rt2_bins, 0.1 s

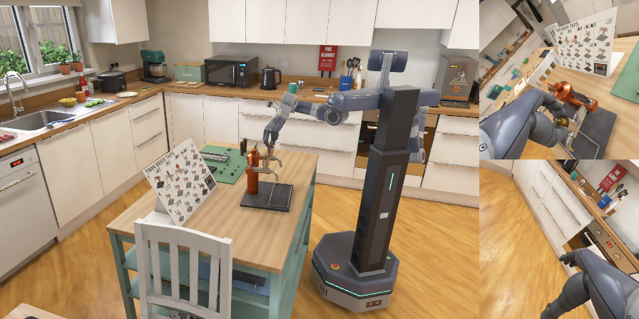R 330 -404 112, 0 0 -100, 100 0 0, 96, tips 15 -12 123, 21 106 124, 4 106 125, -13 107 122, -28 104 102. L 6 597 263, 0 0 -100, 55 -84 0, 22, tips 14 -28 125, 24 -63 125, 6 -67 126, -10 -42 56, -22 -41 51. Base. Camera -1458 1060 877, 89 -18 -42, -21 -98 0

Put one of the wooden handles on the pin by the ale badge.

0 128 128 128 128 128 128 0 128 128 128 128 128 128 128 128 128 128 128 128 128 128 128 128 128 128 128 128 128 130 128 128 128 128 128 128 129 129 128 128 129 131 129 129 131 128 128 128
